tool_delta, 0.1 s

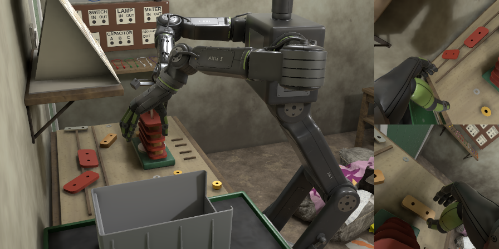R -117 561 1348, -1 100 1, -34 -1 94, 44, tips 15 17 124, 21 77 126, 4 76 125, -12 77 122, -28 79 109. L -110 447 983, 1 100 0, 99 -1 14, 78, tips 15 0 124, 21 -93 126, 4 -93 125, -13 -94 122, -27 -93 108. Base. Camera 630, 0 40 92, 100 1 0

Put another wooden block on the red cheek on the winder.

R500499510500500503499t500499500i500500500m500501500r500500500l501500500 L500500500500500500501t500500500i500500500m500500500r500501500l500498500 B500500500
